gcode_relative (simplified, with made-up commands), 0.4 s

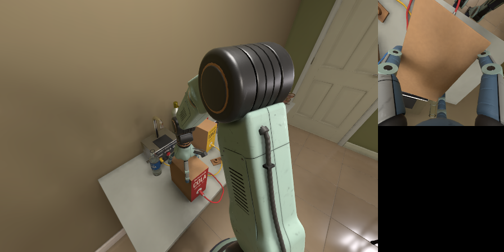R 390 -93 190, 0 0 -100, -5 100 0, 142, tips 0 -82 146, 66 40 148, -66 41 147. Base. Head -38 38. Camera 37 158 771, 62 -49 -62, -62 -79 0

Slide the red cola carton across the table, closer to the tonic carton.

G91 G1 X0.0 Y2.1 Z0.0 A0.0 B0.0 C0.0 S142.1
M100 (thumb) 1.0 -37.2 -8.0
M100 (index) 18.2 27.7 -5.4
M100 (middle) -19.7 30.6 -5.2
